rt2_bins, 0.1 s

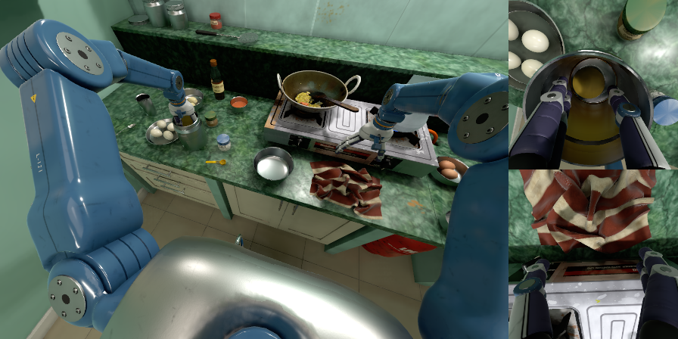R 659 -225 941, 0 0 -100, 0 100 0, 126, tips 0 -75 146, 12 74 147, -12 74 147. L 610 487 919, 13 10 -99, 35 -94 -5, 59, tips 0 31 157, 12 -47 157, -12 -42 157. Camera 145 23 1465, 51 18 -84, 32 -95 -1

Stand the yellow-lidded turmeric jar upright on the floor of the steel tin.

0 128 128 128 128 128 128 0 128 128 128 128 128 128 128 128 128 128 128 129 128 128 128 192 128 108 126 128 152 128 128 152 127
